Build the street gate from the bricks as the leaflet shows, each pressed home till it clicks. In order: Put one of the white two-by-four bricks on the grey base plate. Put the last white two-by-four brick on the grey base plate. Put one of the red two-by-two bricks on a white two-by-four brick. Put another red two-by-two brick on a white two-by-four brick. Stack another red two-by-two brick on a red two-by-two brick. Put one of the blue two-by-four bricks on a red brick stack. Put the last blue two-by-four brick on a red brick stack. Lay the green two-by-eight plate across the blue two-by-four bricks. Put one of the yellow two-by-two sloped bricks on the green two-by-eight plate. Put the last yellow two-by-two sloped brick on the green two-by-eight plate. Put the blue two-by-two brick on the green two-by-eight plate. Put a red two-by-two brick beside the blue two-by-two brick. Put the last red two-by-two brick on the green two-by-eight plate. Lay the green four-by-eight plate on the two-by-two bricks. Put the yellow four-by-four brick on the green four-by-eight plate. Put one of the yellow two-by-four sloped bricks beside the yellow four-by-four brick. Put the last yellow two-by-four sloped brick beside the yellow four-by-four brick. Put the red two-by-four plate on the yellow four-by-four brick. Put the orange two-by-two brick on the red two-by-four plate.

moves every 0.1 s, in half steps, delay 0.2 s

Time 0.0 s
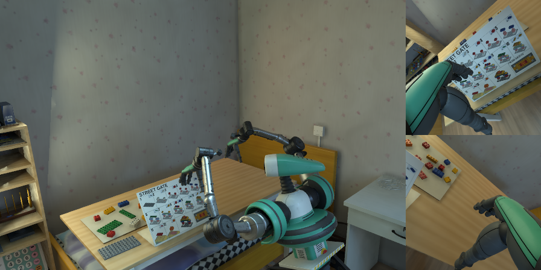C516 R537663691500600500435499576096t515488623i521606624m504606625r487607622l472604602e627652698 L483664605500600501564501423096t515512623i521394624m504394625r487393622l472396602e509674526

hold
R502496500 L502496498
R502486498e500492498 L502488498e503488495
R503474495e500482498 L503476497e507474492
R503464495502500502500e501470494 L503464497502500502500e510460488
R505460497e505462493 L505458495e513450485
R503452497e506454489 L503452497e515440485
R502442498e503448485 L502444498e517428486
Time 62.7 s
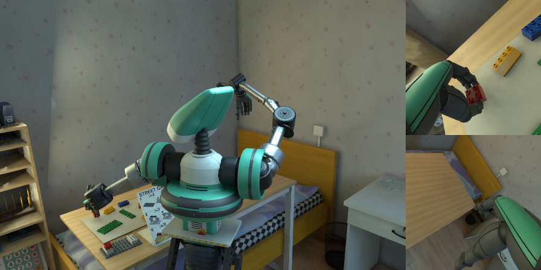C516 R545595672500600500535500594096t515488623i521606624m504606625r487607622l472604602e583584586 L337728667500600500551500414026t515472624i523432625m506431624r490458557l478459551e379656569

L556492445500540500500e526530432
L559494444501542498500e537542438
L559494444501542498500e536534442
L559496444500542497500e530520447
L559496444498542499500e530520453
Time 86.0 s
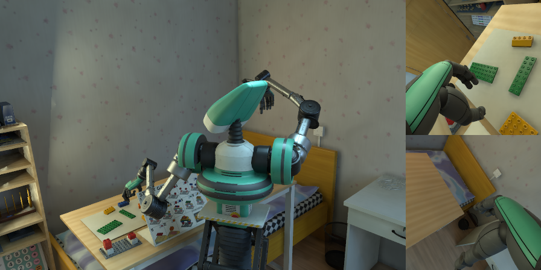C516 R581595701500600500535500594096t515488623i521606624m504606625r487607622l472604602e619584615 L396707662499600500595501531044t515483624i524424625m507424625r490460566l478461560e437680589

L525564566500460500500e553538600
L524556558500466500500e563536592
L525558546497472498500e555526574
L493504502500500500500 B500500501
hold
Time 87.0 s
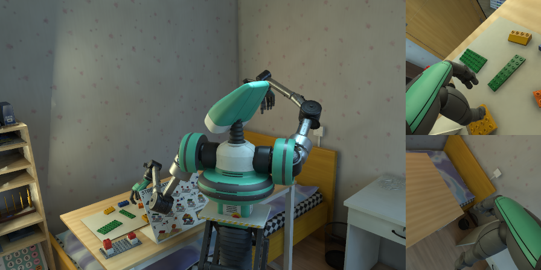C516 R582595700500600500535500594096t515488623i521606624m504606625r487607622l472604602e619584615 L399715673498600502586501552044t515483624i524424625m507424625r490460566l478461560e441685604

Le435452484
Le426438485
Le430432490
L501498498e434428495
L501498498e439424501
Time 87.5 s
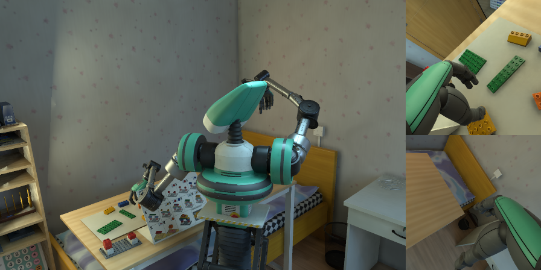C516 R580595701500600500535500594096t515488623i521606624m504606625r487607622l472604602e619584615 L398716673498600502585501552044t515483624i524424625m507424625r490460566l478461560e427674601

Le444420505
L498498499498502499500e450418510
L498500499e458422516
Le476450512
hold
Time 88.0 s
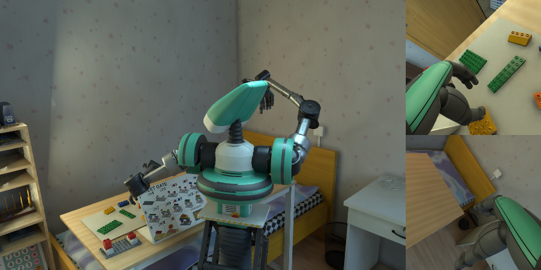C516 R581595701500600500535500594096t515488623i521606624m504606625r487607622l472604602e619584615 L398716673498600502586501552044t515483624i524424625m507424625r490460566l478461560e414654602

hold
hold
hold
L508516513498492499500
L518532526498486499500
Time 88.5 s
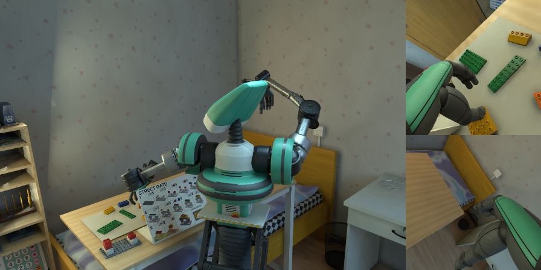C516 R581595701500600500535500594096t515488623i521606624m504606625r487607622l472604602e619584615 L398716673499600502586500552044t515483624i524424625m507424625r490460566l478461560e413652602

L522540534498482499500
L522534531497484498500e509504554
L513520520498490499500
hold
hold
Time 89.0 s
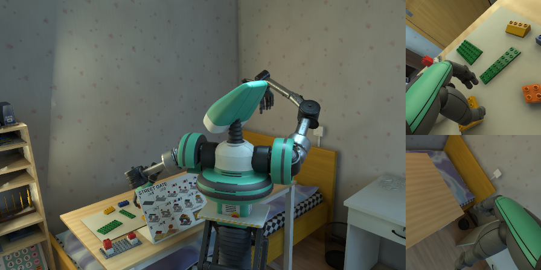C516 R581595701500600500535500594096t515488623i521606624m504606625r487607622l472604602e619584615 L402724680499600500578501562044t515483624i524424625m507424625r490460566l478461560e414653614

hold
L501500498
hold
hold
L504500501
hold
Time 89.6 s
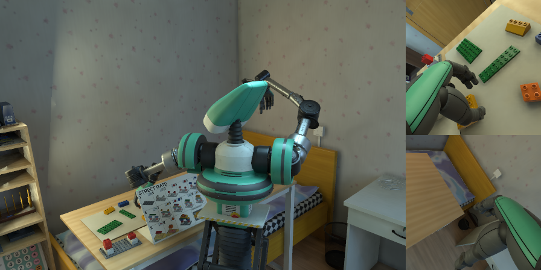C516 R581595701500600500535500594096t515488623i521606624m504606625r487607622l472604602e619584615 L402724680499600500579500562044t515483624i524424625m507424625r490460566l478461560e414653614

L502500501
hold
L500500500
hold
B502499500
B508497500
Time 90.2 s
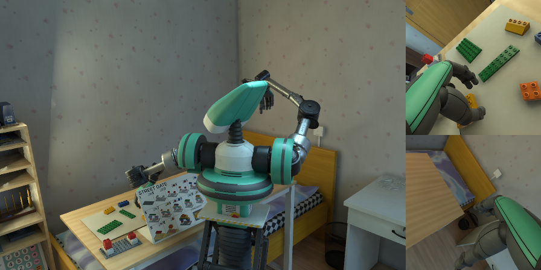C516 R581595701500600500535500594096t515488623i521606624m504606625r487607622l472604602e619584615 L403724680499600500579500562044t515483624i524424625m507424625r490460566l478461560e415653614

B518495500
B527493500
B534491499
B539489499
B541489500
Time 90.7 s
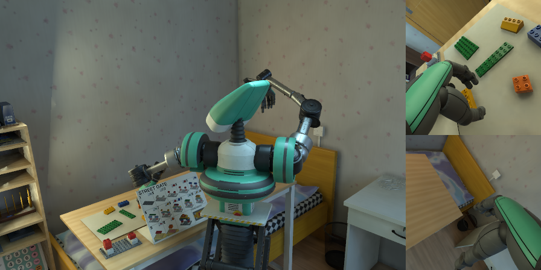C516 R588595710500600500535499594096t515488623i521606624m504606625r487607622l472604602e625584623 L410724689500600500579500562044t515483624i524424625m507424625r490460566l478461560e420653622

B539489500
B535490500
B529492500
B521495500
B511497500
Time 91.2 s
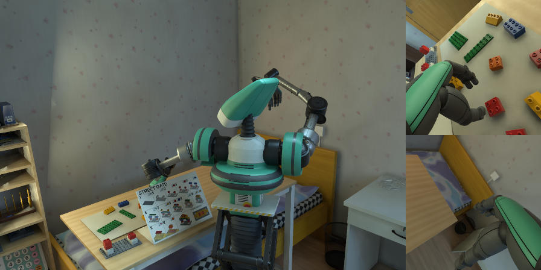C516 R599595725500600500535500594096t515488623i521606624m504606625r487607622l472604602e636584638 L421724704499600500579501562044t515483624i524424625m507424625r490460566l478461560e432653638

hold
hold
hold
hold
hold
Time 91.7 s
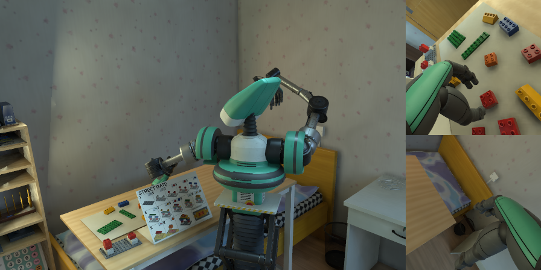C516 R599595726500600500535500594096t515488623i521606624m504606625r487607622l472604602e638584641 L421724705500600500579500562044t515483624i524424625m507424625r490460566l478461560e434653640

hold
hold
hold
L498502499
L499518502
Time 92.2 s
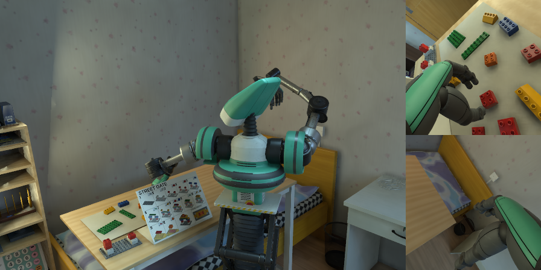C516 R600595726500600500535500594096t515488623i521606624m504606625r487607622l472604602e638584641 L422724706499600500579500562044t515483624i524424625m507424625r490460566l478461560e434653640

L500538503
L502550504500502500500
L502552504
L500544503
L500532500
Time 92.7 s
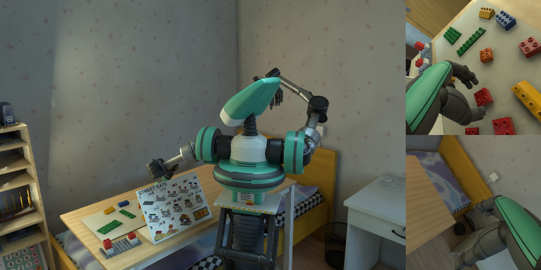C516 R600595726500600500535500594096t515488623i521606624m504606625r487607622l472604602e638584641 L421734706499600500579501561044t515483624i524424625m507424625r490460566l478461560e435656642

L501516498
L501506498
hold
hold
hold
hold
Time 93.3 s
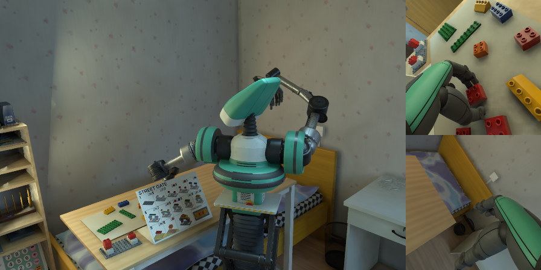C516 R600595726500600500535500594096t515488623i521606624m504606625r487607622l472604602e638584641 L421737706499600500579500561044t515483624i524424625m507424625r490460566l478461560e437658643

hold
L498498499
hold
hold
L498500499
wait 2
Lt500494500i500506500m500506500
Lt500489500i500511500m500511500
Lt500496500i499502500m500502500
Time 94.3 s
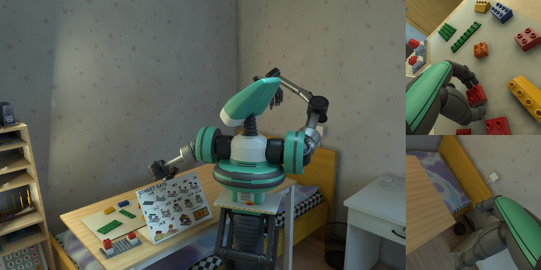C516 R600595726500600500535500594096t515488623i521606624m504606625r487607622l472604602e638584641 L421737706499600500579500561042t515482624i524425625m507425626r490460566l478461560e437658643

Lt501486498i499506499m499506498r500500498l501499498
Lt502476493i498511497m499511496r500500497
Lt503470489i498516495m499516494l501500497
Lr500500497l500500498
Lt503472489i499517495m500516494r500500497l500500498
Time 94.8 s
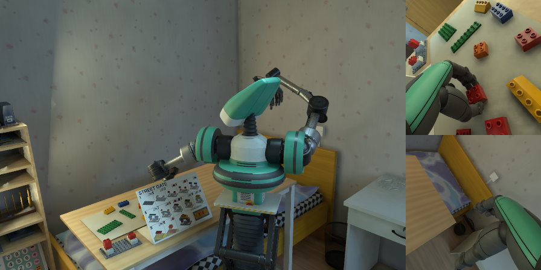C516 R600595726500600500535500594096t515488623i521606624m504606625r487607622l472604602e638584641 L421737706499600500579500561026t515473624i523431625m506432625r490460564l479460557e437658643

Lr500500497l501500498
Lr500500497l501499498
Ll500499498
L500498500t502472490i497515496m498514495r500499497l500500498
L500488500i497514496l500500498
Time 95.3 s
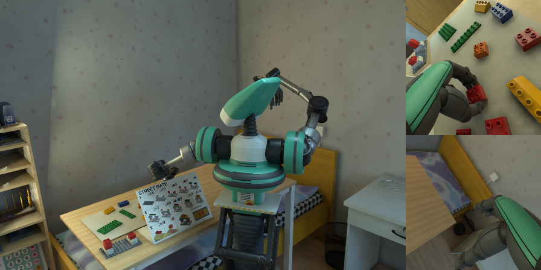C516 R600595726500600500535500594096t515488623i521606624m504606625r487607622l472604602e638584641 L421737706499600500579500561026t515473624i524432625m507432625r490460559l479460554e437658643

L500478500t503473491i498514496l500499498
L500468500t503475491i499514496m500513495r499499498e488480496
L497462498501502498500t503475492i499513496
L483450492500510500500t502476492r500499499l500499499
L468442483498520499500r500498499
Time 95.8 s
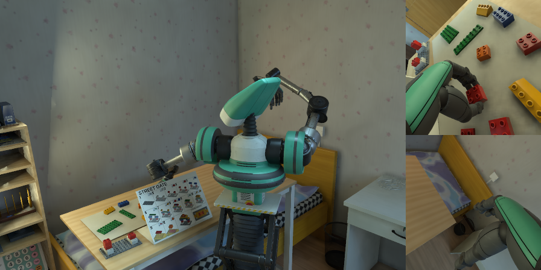C516 R600595726500600500535500594096t515488623i521606624m504606625r487607622l472604602e638584641 L421731706500600501579500561026t515473624i524432625m507432625r490459556l478459551e435655642

L443438470498530499500
L423436460500536500500
L409434454502540501500e498500396
L406434455502540501500e516524399
L407438450500538500500e528538406
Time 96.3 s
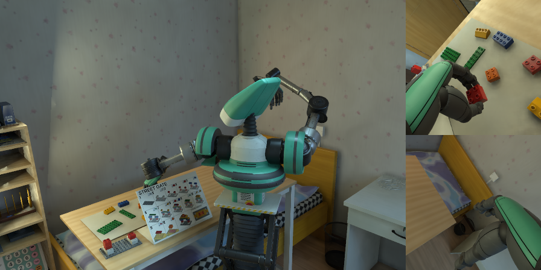C516 R600595726500600500535500594096t515488623i521606624m504606625r487607622l472604602e638584641 L405714697501600500594499535026t515473624i524432625m507432625r490457556l478458551e431650624

L408442449500538500500e534540418
L413448440502540501500e542542424
L417454430502540501500e547544430
L424462418502540501500e554546438
L430472410500540500500e555544446
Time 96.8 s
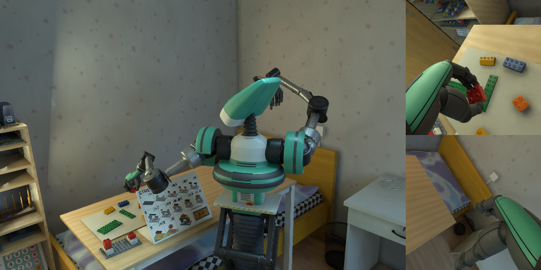C516 R600595726500600500535500594096t515488623i521606624m504606625r487607622l472604602e638584641 L383700682501600501600499502026t515473624i524432625m507432625r490457556l478458551e441659604

L448484399500540500500e559538444
L469498392499540502500e562526437
L492514387499540502500e568512423
L509522384500540500500e576512429
L525532386500542500500e584516438
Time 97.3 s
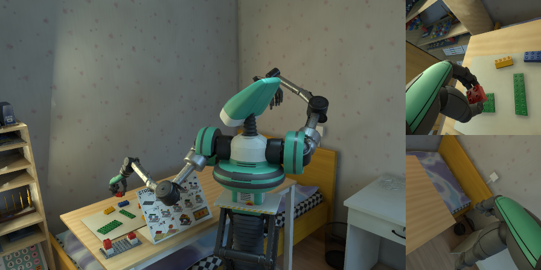C516 R600595726500600500535500594096t515488623i521606624m504606625r487607622l472604602e638584641 L375698658501600500596499472026t515473624i524432625m507432625r490457556l478458551e456667589

L536538395503542500500t503475492i498512497
L546544402500542500500e586508452
L552546404500540500500e588526476
L557548408501540498500e587542500
L558550409501540498500e579546514
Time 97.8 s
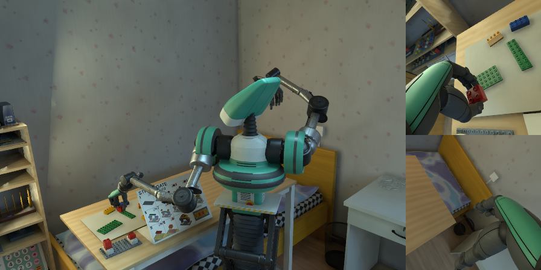C516 R600595726500600500535500594096t515488623i521606624m504606625r487607622l472604602e638584641 L385707631500600500581500441026t515473624i523432625m507432625r490457556l478458551e478670578

L554550418500538500500e565542526
L546552429500534500500e549540534
L529550454t503476492m499512495e528536539
L514548478498508499500e515530536
L504530495e504518525
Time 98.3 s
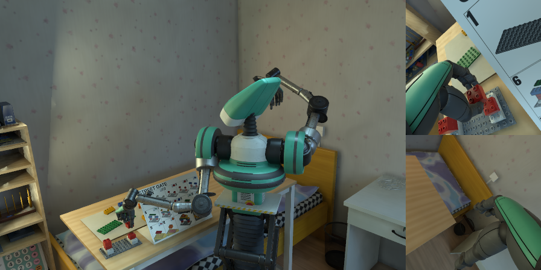C516 R600595726500600500535500594096t515488623i521606624m504606625r487607622l472604602e638584641 L398721612500600501561501421026t515473624i523432625m507432625r490457556l478458551e493681585

Lt503474491i499513496m499513495
L500500500i499514496
hold
hold
L501504498500504500500
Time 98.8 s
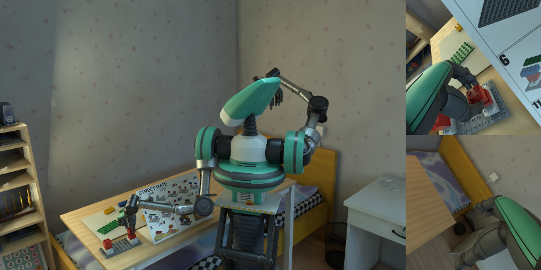C516 R600595726500600500535500594096t515488623i521606624m504606625r487607622l472604602e638584641 L398724612500600500561500421026t515473624i524432625m506433625r490457556l478458551e494683588

L501508498500508500500e497506510
L501508498e497512518
L497506500e497514520
L496506499e497512518
L497506500e497510518
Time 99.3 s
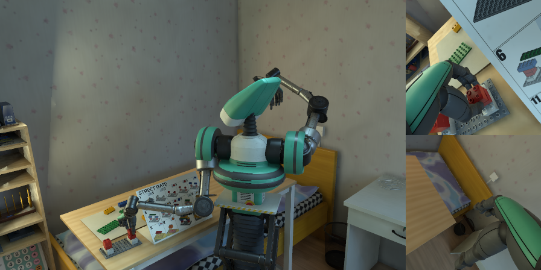C516 R600595726500600500535500594096t515488623i521606624m504606625r487607622l472604602e638584641 L398725612500600500558500419026t515473624i524432625m506433625r490457556l478458551e493685590

L500508500e501510518
L500510500e501508518
Le502506511
L500508500500502500500
hold
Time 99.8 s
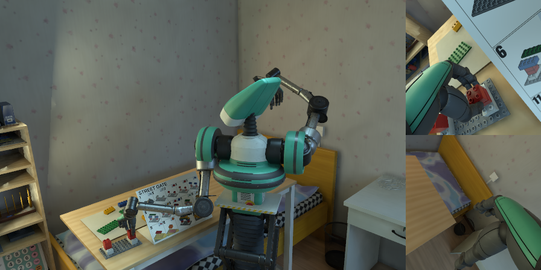C516 R600595726500600500535500594096t515488623i521606624m504606625r487607622l472604602e638584641 L398726612500600500558500419026t515473624i524432625m506433625r490457556l478458551e492687594

L500508500500500500500
hold
hold
L500510500e501504508
L500512500e501508516
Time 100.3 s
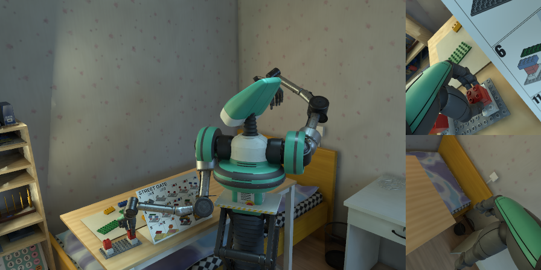C516 R600595726500600500535500594096t515488623i521606624m504606625r487607622l472604602e638584641 L398726612499600500558501419026t516473624i524432625m506433625r490457556l478458551e492687594

L501518498e500510520
L501520498t502473491m500512496e501510518
L501518498e500506513
hold
hold
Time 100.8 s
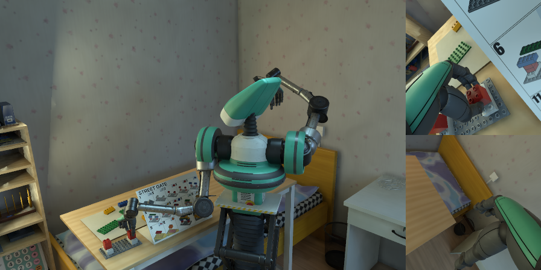C516 R601595726500600500535500594096t515488623i521606624m504606625r487607622l472604602e638584641 L398727612499600500558501419026t516473624i524432625m507433625r490457556l478458551e492689598

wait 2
L500508500t500486496i499507498m499506498
L500502500t500501500i500501500m500501500e499504512
L500500500i500499500m500499500e499506512
Lt500501500i500499500m500499500
Lt500501500i500498500m500498500
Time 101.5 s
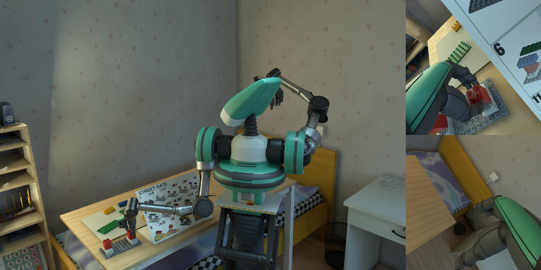C516 R600595726500600500535500594096t515488623i521606624m504606625r487607622l472604602e638584641 L398727612500600500558501419029t516475624i524431625m507432625r490457556l478458551e492689599

Lt500502500i500497500m500497500
Lt500507500i500494500m500494500r500502504l500502503
Lt500506500l500501503
Lr500502507l501502506
L500494500l500501503
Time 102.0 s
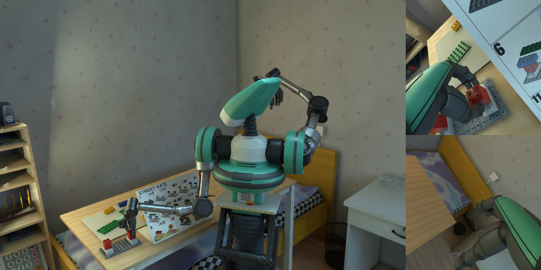C516 R600595726500600500535500594096t515488623i521606624m504606625r487607622l472604602e638584641 L398727612500600500558500419039t515480624i524426625m507427625r490458558l478459552e492690599

L500480500l500500503e495506516
L500466500r500500502l500500502e490508527
L500456500r500500502e484510531
L498460499r500500502e485506524
L498476499r500500502l501500501
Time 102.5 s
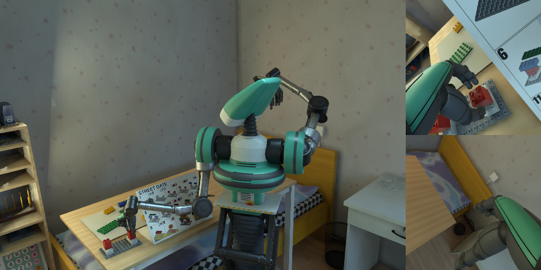C516 R600595726500600500535500594096t515488623i521606624m504606625r487607622l472604602e638584641 L398723612500600500558500419043t515482624i524424625m507425625r490459564l478460558e490691603

L500492500
hold
Ll500501501
hold
Le506490469
Le512476434
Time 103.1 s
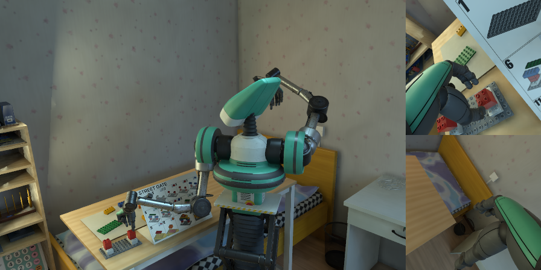C516 R600595726500600500535500594096t515488623i521606624m504606625r487607622l472604602e638584641 L398719612500600500558500419043t515482624i524424625m507425625r490460566l479461559e489691605

Le515462414
Le511454416
Le507448418
Le503444422
L500500503e497440428
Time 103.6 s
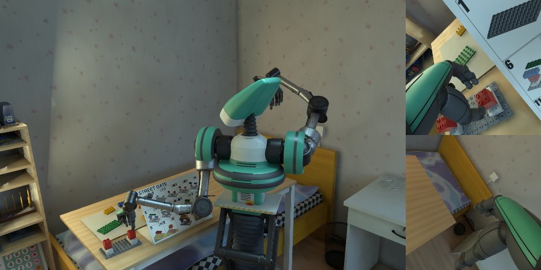C516 R600595726500600500535500594096t515488623i521606624m504606625r487607622l472604602e638584641 L398718612500600500558500418043t515482624i524424625m507425625r490460566l478461560e492682587

Le493434432
Le490430437
Le485426444
Le482426451
L501500498e480424457
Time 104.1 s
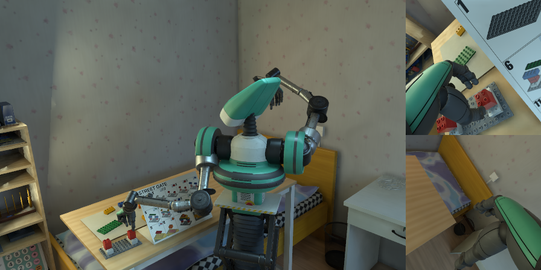C516 R600595726500600500535500594096t515488623i521606624m504606625r487607622l472604602e638584641 L398718612500600500558500419043t515482624i524424625m507425625r490460566l478461560e491666570

Le483446472
hold
hold
hold
hold
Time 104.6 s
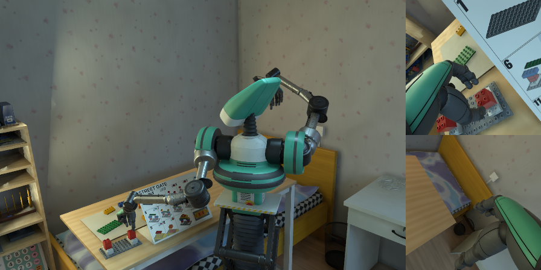C516 R600595726500600500535500594096t515488623i521606624m504606625r487607622l472604602e638584641 L398718612500600500558500419043t515482624i524424625m507425625r490460566l478461560e488655564

L489488514m499499500
L476474529
L457458550
L446450562
L439444574500498500500
L436448579e426508539
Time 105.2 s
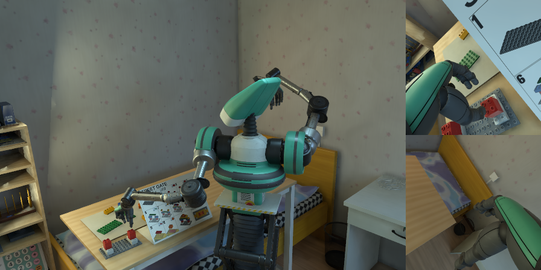C516 R600595726500600500535500594096t515488623i521606624m504606625r487607622l472604602e638584641 L390711620500600500558500419044t515482624i524424625m506424625r490460566l478461560e478653566

L438472586e432546564
L442504591499498502500e441572586
L456542592e458580593
L470562593e469564584
L483562600500498500500
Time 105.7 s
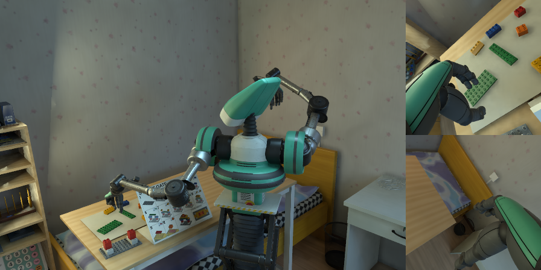C516 R600595726500600500535500594096t515488623i521606624m504606625r487607622l472604602e638584641 L375708641500600500559500419044t515482624i524424625m506424625r490460566l478461560e462664581

L487544608
L489526614
L491518618
L492512621500498503500
L490512620
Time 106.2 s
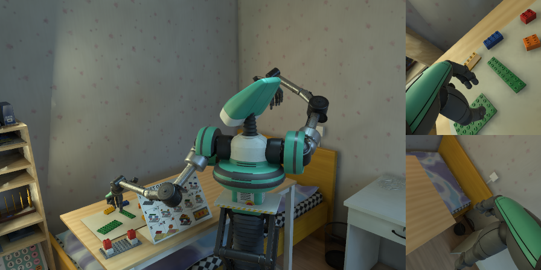C516 R600595726500600500535500594096t515488623i521606624m504606625r487607622l472604602e638584641 L371718665501600500560500420044t515482624i524424625m506424625r490460566l478461560e452670599

L490512620
L490510620
L490510613
L492508601500498500500
L494508581
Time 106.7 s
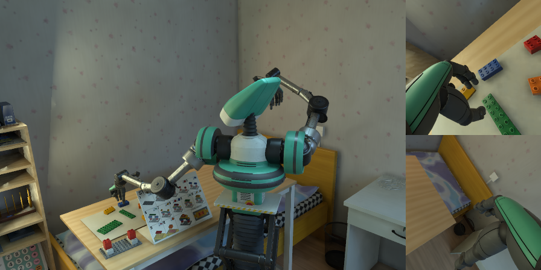C516 R600595726500600500535500594096t515488623i521606624m504606625r487607622l472604602e638584641 L366722697500600500560500420044t515482624i524424625m506424625r490460566l478461560e442668621

L496504559
L499504532
hold
hold
hold
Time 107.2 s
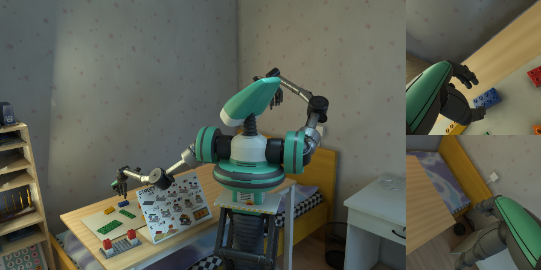C516 R600595726500600500535500594096t515488623i521606624m504606625r487607622l472604602e638584641 L365723710500600500561500421044t515482624i524424625m506424625r490460566l478461560e440665634

Le495496494
Le487484488
Le484476485
Le482472487
hold
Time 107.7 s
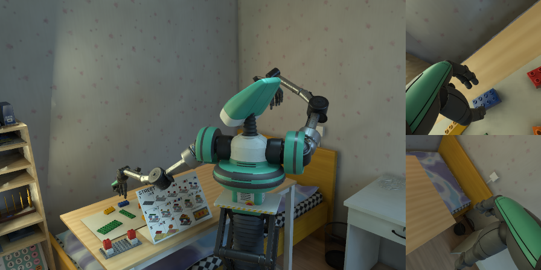C516 R600595726500600500535500594096t515488623i521606624m504606625r487607622l472604602e638584641 L365723710500600500561500421044t515482624i524424625m506424625r490460566l478461560e438663632

hold
hold
L498498496
L494496491500498500500
hold
hold
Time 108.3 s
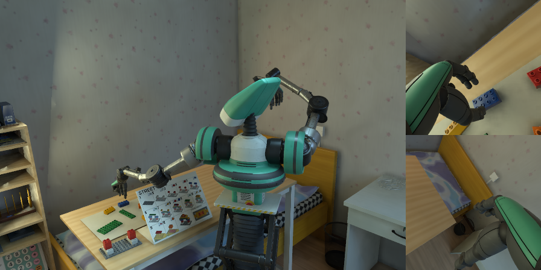C516 R600595726500600500535500594096t515488623i521606624m504606625r487607622l472604602e638584641 L364723709500600500561500421044t515482624i524424625m506424625r490460566l478461560e437661630

hold
hold
L500520503
L500540503
L502552501
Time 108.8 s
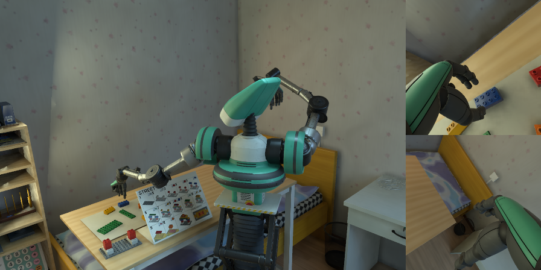C516 R600595726500600500535500594096t515488623i521606624m504606625r487607622l472604602e638584641 L364725709500600500562500421044t515482624i524424625m506424625r490460566l478461560e437661631

L502552501
L502544501
L500532503
L500516500
L500506500
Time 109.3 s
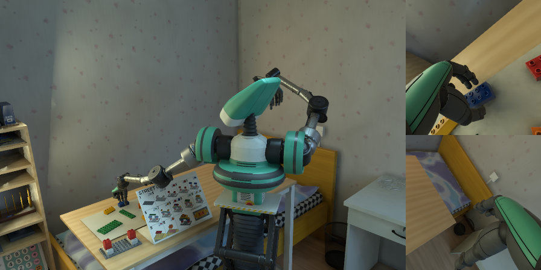C516 R600595726500600500535500594096t515488623i521606624m504606625r487607622l472604602e638584641 L364736709500600500562500422044t515482624i524424625m506424625r490460566l478461560e439664637

hold
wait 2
Lt500495500i500505500m500505500
L500498500500502500500t500489500i500511500m500511500
Lt500495500i500505500m500505500
Lt500492499i499503499m500503499r500500499l500500499
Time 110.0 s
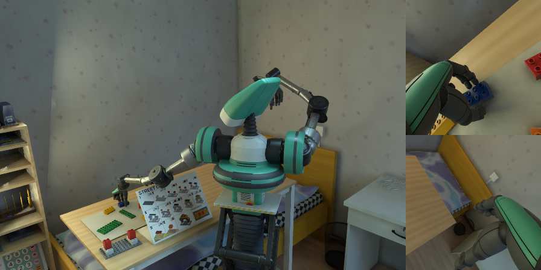C516 R600595726500600500535500594096t515488623i521606624m504606625r487607622l472604602e638584641 L364736709500600500562500421034t516478624i524429625m506429625r490460566l478461560e439664637

Lt501482495i498508498m500507497r500500497l501500498
L500500500t502472490i498514496m500513495l501500497
Lt503473490i498515496m500514495r500500497
Lt503473491i498516496m500514495r500500497l501499497
Lr500500497
